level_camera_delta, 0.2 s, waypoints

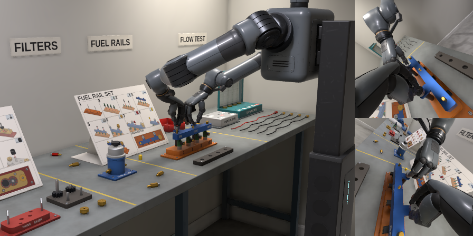R 79 425 1898, 0 100 0, -93 0 -36, 15, tips 12 30 123, 25 60 124, 6 64 124, -14 43 56. L -4 413 1804, -1 100 2, -69 1 -72, 0, tips 17 -46 119, 24 -56 124, 6 -51 124, -14 -43 54. Base. Camera 544, 0 21 98, 100 0 0

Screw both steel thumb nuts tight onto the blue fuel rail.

R498499502501502500485t513533485i499487494m500483492r500499501 L501510494498500500502t499508502i500496502m500497501r500501503 B500500501
